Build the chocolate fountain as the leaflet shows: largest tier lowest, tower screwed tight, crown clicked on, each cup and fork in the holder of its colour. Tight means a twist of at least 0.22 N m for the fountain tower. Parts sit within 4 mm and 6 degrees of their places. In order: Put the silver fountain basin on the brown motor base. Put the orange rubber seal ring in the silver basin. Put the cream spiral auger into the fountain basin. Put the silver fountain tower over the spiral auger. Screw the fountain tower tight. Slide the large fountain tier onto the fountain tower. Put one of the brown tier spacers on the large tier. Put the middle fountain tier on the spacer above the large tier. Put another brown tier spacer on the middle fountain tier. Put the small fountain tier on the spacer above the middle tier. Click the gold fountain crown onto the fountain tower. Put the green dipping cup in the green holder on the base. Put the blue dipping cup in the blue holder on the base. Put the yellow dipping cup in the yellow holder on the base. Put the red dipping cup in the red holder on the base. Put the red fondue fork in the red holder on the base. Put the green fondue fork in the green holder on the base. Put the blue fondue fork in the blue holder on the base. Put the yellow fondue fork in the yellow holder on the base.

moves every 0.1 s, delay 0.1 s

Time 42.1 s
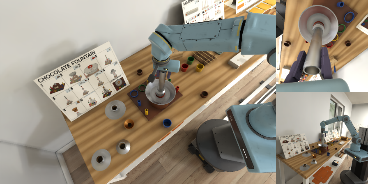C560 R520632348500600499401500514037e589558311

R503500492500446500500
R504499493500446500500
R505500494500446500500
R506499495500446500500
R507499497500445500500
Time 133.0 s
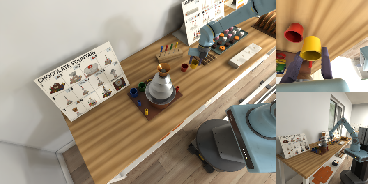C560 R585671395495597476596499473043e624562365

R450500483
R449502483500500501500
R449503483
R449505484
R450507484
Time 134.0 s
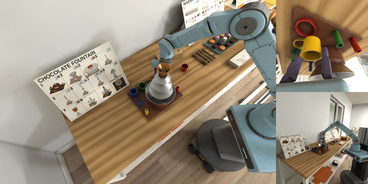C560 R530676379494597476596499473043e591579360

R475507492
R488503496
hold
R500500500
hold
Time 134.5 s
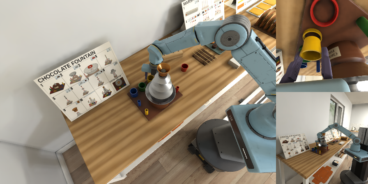C560 R518680376494597476596499473043e583586358

hold
R500503500e497501497
R500506500
R499509500
R500511501
R500510500
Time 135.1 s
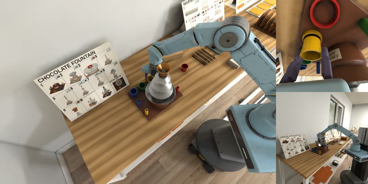C560 R518682376494597476596499473043e582587358

R500507499
R500503500
hold
hold
R500501500500500500515
R500501500500500500513
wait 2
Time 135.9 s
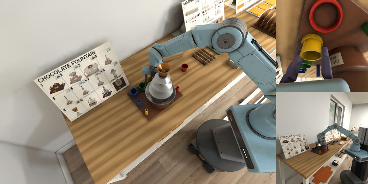C560 R518685376494597476596499473043e581589358

hold
hold
hold
hold
R501498500
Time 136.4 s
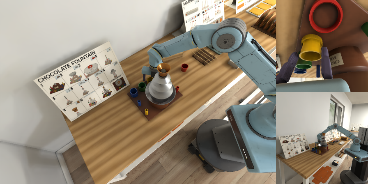C560 R518685376494597476596499473056e581589359

R502495500
R505489501501500500500
R511482504502501500500
R522481509503502499500
R534486516504503499500
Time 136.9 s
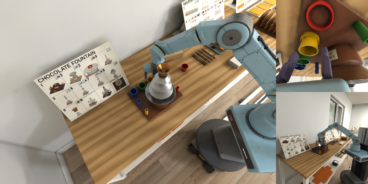C560 R522679377494597478596500472057e584585358

R542493521505504498503
R547496523505504498500
R548498523505504498500
R547500522506504498500
R547501522506504498500
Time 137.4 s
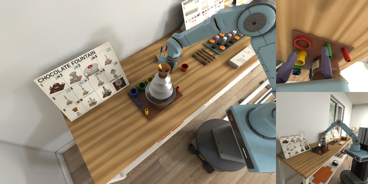C560 R546676387496599487594500465060e596572358

R548501523506504498500
R548503523506504498500
R547506523505504497500
R539508519504503497500
R528509514504502498500
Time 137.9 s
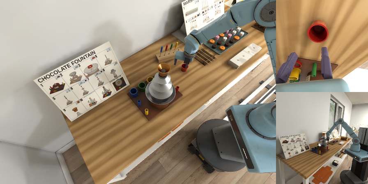C560 R572678399499600498591499458059e607565360

R516507507
R507504503501501500500
hold
hold
hold
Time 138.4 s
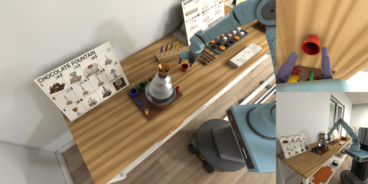C560 R578681401500600501590500457060e610565361

hold
R499505500
R498510500
R498513501501500499500
R498513501
R498510500
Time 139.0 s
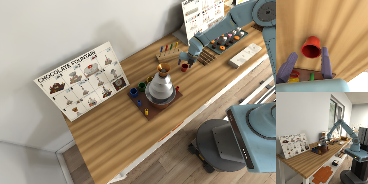C560 R577684401501600501590500457060e608567363

R499505501
R499502500
hold
R500501500
R501500500500500500460
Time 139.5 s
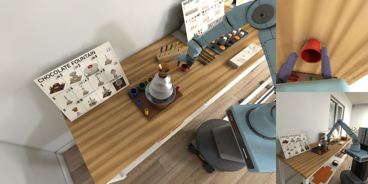C560 R576687401501600501590499457060e606569364

R500500500500500500460
R500500500500500500460
R500500500500500500460
R500500500500500500490
R500500500500500500490
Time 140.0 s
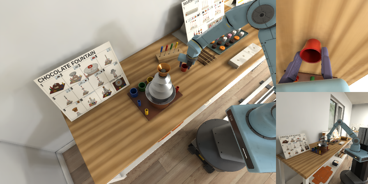C560 R577687401501600502590500457045e606569364

R500499500500500500490
R500494500
R500487500e502492493
R496478498e503488488
R488474496e502488486
R476479490e494494486
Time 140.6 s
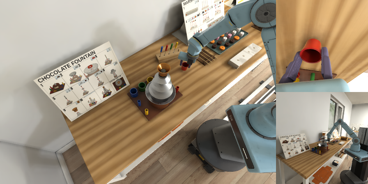C560 R576682401501600502590500456044e607566361

R464488486499500500500e484501486
R457495483
R455498482
R454501482
R455503482
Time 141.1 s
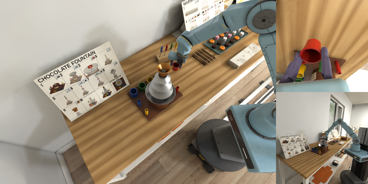C560 R557675394501600501590499457044e599567354

R456506482
R457509483
R467510487
R479508492
R490503496500500501500
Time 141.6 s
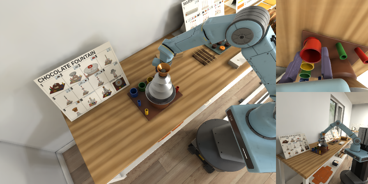C560 R534679386501600501590499457044e585576350

hold
hold
hold
R500503500
R500507500501500500500
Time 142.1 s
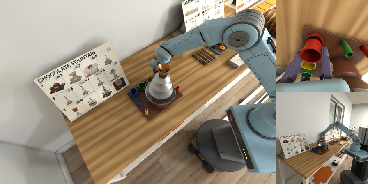C560 R531680385501600501590500457044e584577349

R500509500
R500509500
R500509500
R500508500
hold
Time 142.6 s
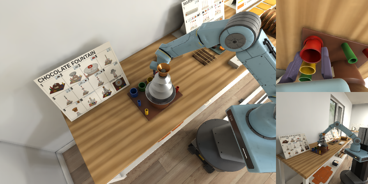C560 R531684385501600502590500457044e582580350

hold
R500501500500500499515
R500501500500500499513
hold
hold
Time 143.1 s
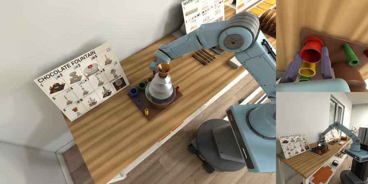C560 R531685385501600502590500457044e582580350

hold
hold
hold
hold
hold
R501496500
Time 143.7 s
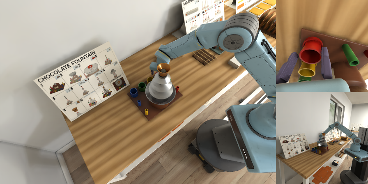C560 R531685385502600502590499457058e582580350

R502492500
R503482503501500501500
R504474508
R507469519502500501500
R509469529504500501500
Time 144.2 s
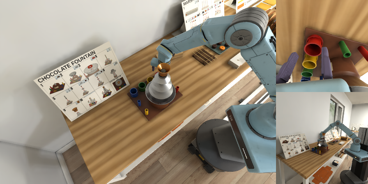C560 R533676388500600503590501457058e585576349

R510469536504500502500
R511470540504500502468
R511472542504500502500
R511476542504500501500
R512480544505500501500
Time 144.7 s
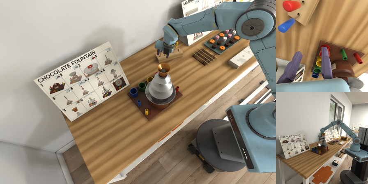C560 R539660408497599511590507457041e593571353

R512486542504500502500
R509492534503500502500
R506498524502500501500
R503501512
R501501504501500500500
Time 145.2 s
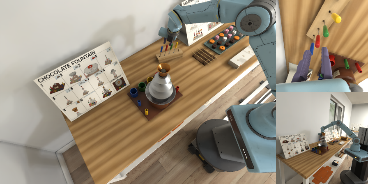C560 R545655425495599516590511458026e598573361

R500500500
hold
R500501500
R499506500
R498511501
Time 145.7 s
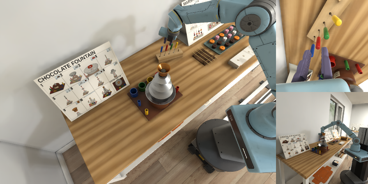C560 R545655426495598517590512458026e598574361

R497517502501500500500
R497520503
R497519503501500500500
R497515503
R497510502
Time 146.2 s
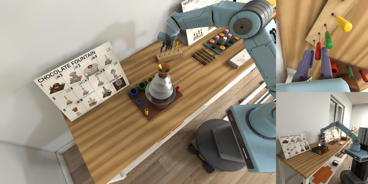C560 R543665427496598518590512458026e595578363

R498506501
hold
hold
R500500500500500500475
R500500500
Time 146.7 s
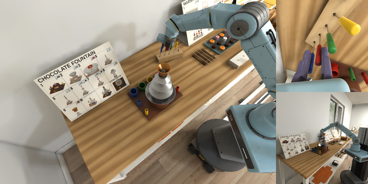C560 R543667428495598518590512458026e594580364

hold
hold
hold
hold
R500499500
R501495499
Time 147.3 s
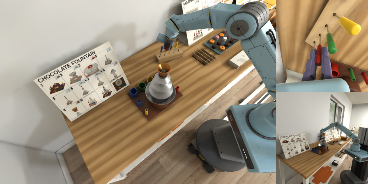C560 R543667428495598518590512458011e594580364

R501489498
R501483497
R501478496
R502474496
R502474494e504487489
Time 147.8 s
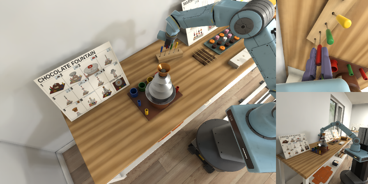C560 R543660426495598518590512458011e596576362

R503477488e504484486
R504480479498500499500
R507486466497500499500
R509491455496500499500
R509494449496500498500
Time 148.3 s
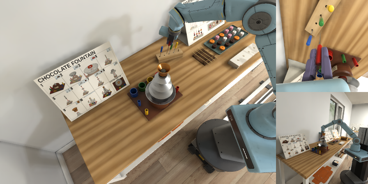C560 R545649417496599516590511458011e599567354

R509496448496500498500
R510497447496500498500
R510498447496500498500
R510500447496500499500
R509502448495500499500
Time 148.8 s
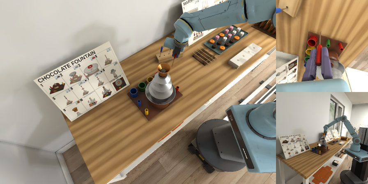C560 R549646388498600509590506457011e605555339

R510504448495500498500
R509506451496500498500
R507507461497500499500
R505506474498500499500
R502504488
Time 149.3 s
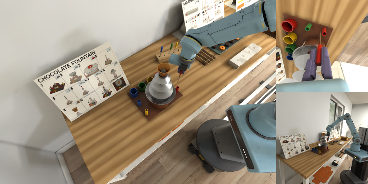C560 R553649362500600502590501457011e609549329

R500501496499500500500
hold
hold
hold
R499504501
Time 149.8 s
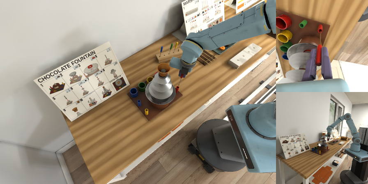C560 R554650359501600500590500457011e610548328

R499507501501500501500
R499510500
R500513500
R499520501
R499525502499500500500
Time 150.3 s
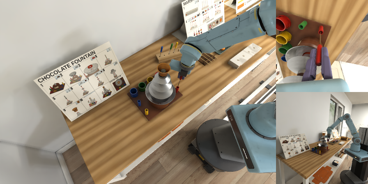C560 R553655360500600501590501457011e608550329

R499524502
R499520502
R499515501
R499509501
R500504501
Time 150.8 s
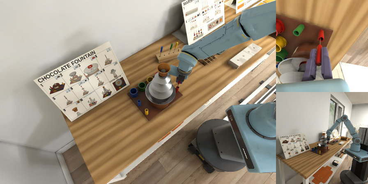C560 R553666360500600500590500457011e601554333

hold
hold
R499502501501500500514
R499502501501500500513
hold
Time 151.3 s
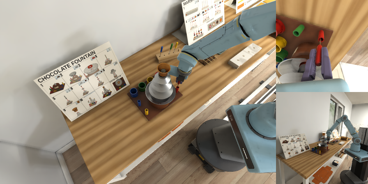C560 R553666360500600500590500457016e601555334

hold
R501498499
R501494499
R502487499
R502478500
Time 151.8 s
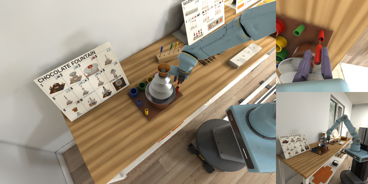C560 R553665360500600501590500457024e602554333

R501474507
R500475519501500500500
R499482533502500501503
R498490544503500501503
R498495552503500501500
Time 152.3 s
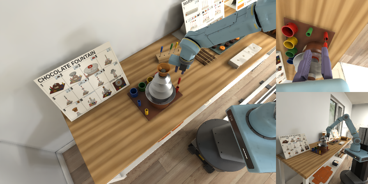C560 R554653370499600503590502457026e607551333

R498497554503500501500
R498497552504500501500e493512520
R497498553504500502500e492514520
R497500553504500502500e493516523
R498501553504500501500
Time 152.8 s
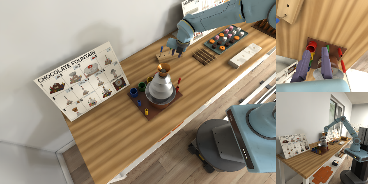C560 R553652399497600509590507457027e605557344

R498503553504500501500
R498506552504500502500
R498508544504500502500
R498507532
R499505518
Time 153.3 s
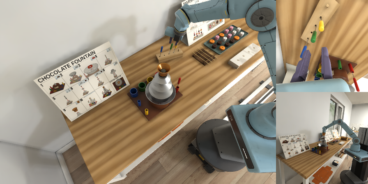C560 R553654425495599516590511458027e602568359

R500502507
R500500501501500500500
hold
hold
R499505500
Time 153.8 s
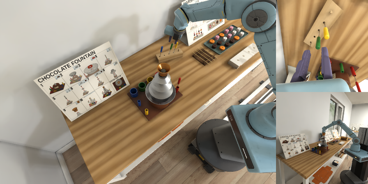C560 R553655429495598517590511458027e602571362

R498511501
R497518502501500500500
R497520503
R497519503
R497514503
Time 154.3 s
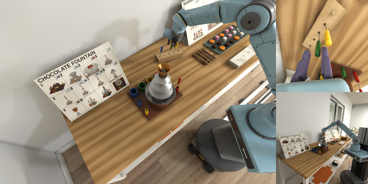C560 R552663430495598518590512458027e600574363

R498510502
R498506501
R499503501
hold
hold
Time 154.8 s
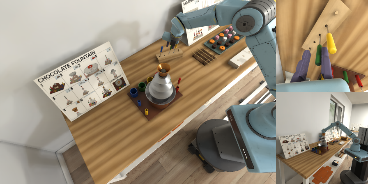C560 R551667430495598518590512458027e598577365

R500500500501500500473
hold
hold
hold
hold
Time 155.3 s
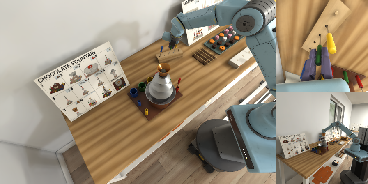C560 R551667430495598519590512458011e598577365

hold
R500499500
R500495499
R501490498
R502483497
R502477496
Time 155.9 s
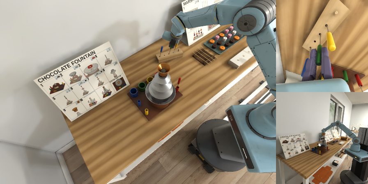C560 R551665430495598519590512458011e599576364

R501474495
R501475494499500500500
R500477488
R499480479498500499500
R496485465497500499500
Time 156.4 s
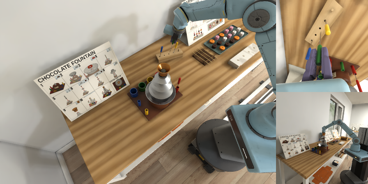C560 R552652427495598518590512458011e602569359

R494490455496500498500
R493494449495500498500
R493496447495500498500
R494498446495500498500
R493500446495500498500
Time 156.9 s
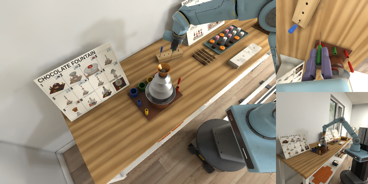C560 R548647403497599511590507457011e603560347

R493504448494500498500
R493507450495500498500
R495508461496500499500
R496507473497500499500
R499504488
